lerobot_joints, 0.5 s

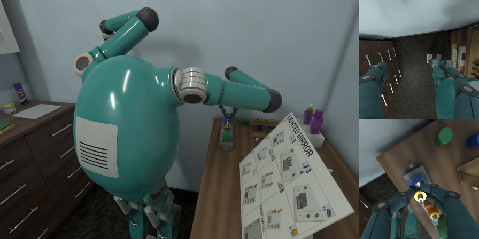R joints 54 64 -35 107 76 -101 150, 449 -297 89, 0 0 -100, -25 -97 0, 13, tips 0 -16 144, 12 9 145, -12 18 147. L joints 154 -9 114 132 -127 -82 7, 283 330 319, 0 0 -100, 0 -100 0, 126, tips 0 75 145, 12 -74 147, -12 -74 147. Torso joints 466. Base. Camera -564 -470 559, 81 38 -45, 42 -91 -3
{"right_j1.pos": 53.9, "right_j2.pos": 63.8, "right_j3.pos": -34.6, "right_j4.pos": 106.6, "right_j5.pos": 75.6, "right_j6.pos": -100.8, "right_j7.pos": 150.4, "right_grip.pos": 10, "right_thumb_x.pos": 0.0, "right_thumb_y.pos": -15.9, "right_thumb_z.pos": 144.2, "right_index_x.pos": 11.5, "right_index_y.pos": 9.5, "right_index_z.pos": 144.5, "right_middle_x.pos": -11.5, "right_middle_y.pos": 18.4, "right_middle_z.pos": 146.7, "left_j1.pos": 154.2, "left_j2.pos": -9.3, "left_j3.pos": 114.4, "left_j4.pos": 131.9, "left_j5.pos": -126.7, "left_j6.pos": -82.0, "left_j7.pos": 7.0, "left_grip.pos": 100, "left_thumb_x.pos": 0.0, "left_thumb_y.pos": 75.1, "left_thumb_z.pos": 145.5, "left_index_x.pos": 11.5, "left_index_y.pos": -74.1, "left_index_z.pos": 146.5, "left_middle_x.pos": -11.5, "left_middle_y.pos": -74.1, "left_middle_z.pos": 146.5, "t1.pos": 466.3, "forward.pos": 0.0, "left.pos": 0.0, "turn_left.pos": 0.0}

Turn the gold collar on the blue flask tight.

{"right_j1.pos": 53.8, "right_j2.pos": 63.6, "right_j3.pos": -34.3, "right_j4.pos": 106.7, "right_j5.pos": 75.4, "right_j6.pos": -101.1, "right_j7.pos": 153.8, "right_grip.pos": 0, "right_thumb_x.pos": 0.0, "right_thumb_y.pos": -16.8, "right_thumb_z.pos": 144.1, "right_index_x.pos": 11.5, "right_index_y.pos": 10.1, "right_index_z.pos": 144.6, "right_middle_x.pos": -11.5, "right_middle_y.pos": 19.8, "right_middle_z.pos": 146.7, "left_j1.pos": 154.2, "left_j2.pos": -9.3, "left_j3.pos": 114.4, "left_j4.pos": 131.9, "left_j5.pos": -126.7, "left_j6.pos": -82.0, "left_j7.pos": 6.9, "left_grip.pos": 100, "left_thumb_x.pos": 0.0, "left_thumb_y.pos": 75.1, "left_thumb_z.pos": 145.5, "left_index_x.pos": 11.5, "left_index_y.pos": -74.1, "left_index_z.pos": 146.5, "left_middle_x.pos": -11.5, "left_middle_y.pos": -74.1, "left_middle_z.pos": 146.5, "t1.pos": 466.2, "forward.pos": 0.0, "left.pos": 0.1, "turn_left.pos": 0.0}
